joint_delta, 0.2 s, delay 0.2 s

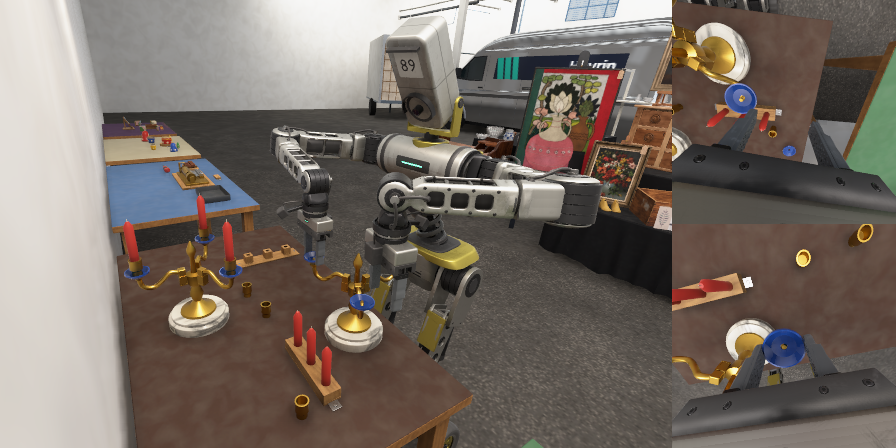R joints 96 26 -101 105 -88 81 -95, 406 -62 961, 1 -1 -100, -13 -99 0, 54. L joints 104 52 -101 101 99 -88 34, 450 240 1022, 0 0 -100, 26 97 0, 72. Torso joints 437. Base. Camera 917 641 1418, -59 -71 -38, -78 63 4

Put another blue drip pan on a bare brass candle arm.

R491499494498490493501496 B500500500
